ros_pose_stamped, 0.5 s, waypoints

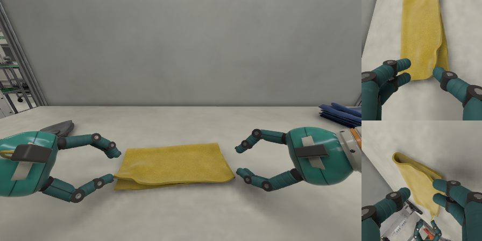R 425 -143 855, 52 61 -59, -74 -1 -67, 31, tips 0 -25 146, 12 24 147, -12 24 147. L 405 153 858, 53 -62 -58, -74 -1 -67, 31, tips 0 25 146, 12 -24 147, -12 -24 147. Base. Head 0 25. Camera 200 0 1058, 91 0 -42, 0 -100 0
right_pose: {position: {x: 0.4253, y: -0.1428, z: 0.8547}, orientation: {x: -0.711, y: 0.538, z: -0.026, w: 0.452}}
right_gripper: {position: 0.0314}
right_thumb: {thumb_x: 0.0000, thumb_y: -0.0249, thumb_z: 0.1458}
right_index: {index_x: 0.0115, index_y: 0.0235, index_z: 0.1470}
right_middle: {middle_x: -0.0115, middle_y: 0.0236, middle_z: 0.1468}
left_pose: {position: {x: 0.4054, y: 0.1532, z: 0.8580}, orientation: {x: -0.542, y: 0.705, z: -0.457, w: 0.022}}
left_gripper: {position: 0.0311}
left_thumb: {thumb_x: 0.0000, thumb_y: 0.0247, thumb_z: 0.1459}
left_index: {index_x: 0.0115, index_y: -0.0235, index_z: 0.1471}
left_middle: {middle_x: -0.0115, middle_y: -0.0235, middle_z: 0.1469}
base: {forward: 0.0000, left: 0.0000, turn_left: 0.000}
head: {pan: 0.001, tilt: 0.436}

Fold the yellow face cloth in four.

right_pose: {position: {x: 0.4235, y: -0.1636, z: 0.8738}, orientation: {x: -0.695, y: 0.587, z: -0.009, w: 0.416}}
right_gripper: {position: 0.0348}
right_thumb: {thumb_x: 0.0000, thumb_y: -0.0267, thumb_z: 0.1458}
right_index: {index_x: 0.0115, index_y: 0.0251, index_z: 0.1470}
right_middle: {middle_x: -0.0115, middle_y: 0.0252, middle_z: 0.1469}
left_pose: {position: {x: 0.4007, y: 0.1650, z: 0.8777}, orientation: {x: -0.592, y: 0.689, z: -0.418, w: 0.005}}
left_gripper: {position: 0.0353}
left_thumb: {thumb_x: 0.0000, thumb_y: 0.0263, thumb_z: 0.1459}
left_index: {index_x: 0.0115, index_y: -0.0251, index_z: 0.1471}
left_middle: {middle_x: -0.0115, middle_y: -0.0257, middle_z: 0.1469}
base: {forward: -0.0001, left: 0.0001, turn_left: 0.000}
